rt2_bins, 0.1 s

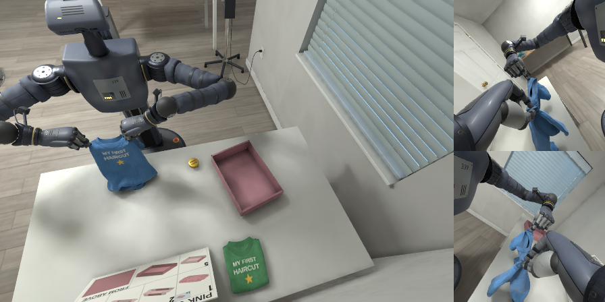R 395 -97 996, -2 35 -94, 3 94 35, 0, tips 14 37 125, 17 51 126, 7 45 63, -10 43 56, -22 41 51. L 397 64 993, -2 -35 -93, -2 93 -35, 0, tips 14 -39 122, 17 -54 123, 7 -45 63, -10 -43 56, -22 -42 51. Base. Camera 955 269 1677, -50 18 -85, 27 96 5

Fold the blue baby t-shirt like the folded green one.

0 128 128 128 128 128 128 254 128 128 128 128 128 128 128 128 128 128 128 128 128 128 128 128 128 128 128 128 128 255 128 128 128 128 128 128 128 128 128 128 128 128 128 128 128 128 128 128
